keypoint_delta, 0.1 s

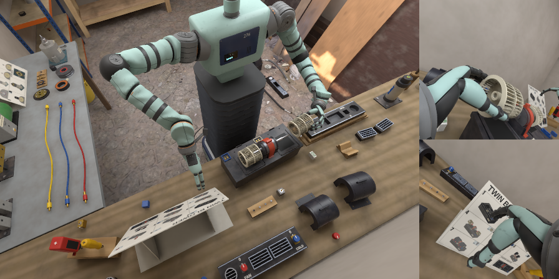R -102 750 328, 0 100 0, 25 0 -97, 81, tips 12 -16 100, 18 95 101, 3 96 102. L 374 797 585, -88 10 -47, -43 26 86, 74, tips 12 8 104, 18 -78 106, 3 -79 105. Base. Camera 992, -7 84 54, 100 8 0

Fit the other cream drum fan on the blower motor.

R500500499t501500500i500500500m500499500 L498536510505479483496487511t501473503i499517500m501515498 B500500500
